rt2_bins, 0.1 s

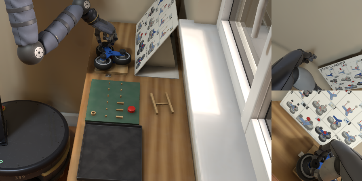R 425 -106 837, 0 2 -100, 100 -5 0, 19, tips 14 29 124, 23 63 125, 7 64 125, -10 41 57, -22 41 52. L 609 -23 1313, 0 0 -100, -100 0 0, 96, tips 15 12 123, 21 -106 124, 4 -106 125, -13 -107 122, -28 -104 102. Camera 110 -1605 1815, 24 74 -63, 97 -24 8

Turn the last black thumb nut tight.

0 128 128 128 128 128 114 243 128 128 128 128 128 128 128 128 128 128 128 128 128 128 128 128 128 128 128 128 128 0 128 128 128 128 128 128 128 128 128 128 128 128 128 128 128
